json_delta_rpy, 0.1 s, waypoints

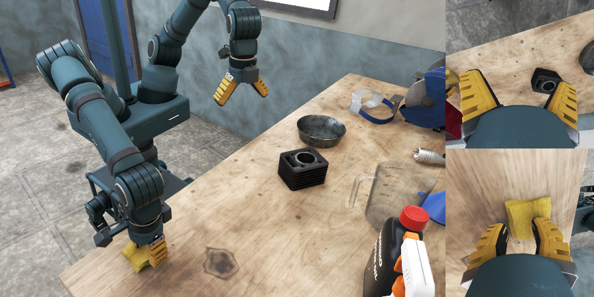R 642 -394 932, -9 1 -100, -99 7 9, 41. L 586 -5 1126, 0 0 -100, 43 91 0, 87. Camera 1052 -628 1517, -53 62 -58, 76 65 1

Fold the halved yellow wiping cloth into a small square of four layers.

{"right": {"position": {"x": 5.8, "y": -0.2, "z": 30.0}, "rotation": {"roll": -0.1, "pitch": -4.0, "yaw": -2.5}, "grip": 0.43}, "left": {"position": {"x": -0.1, "y": 0.2, "z": 0.1}}}
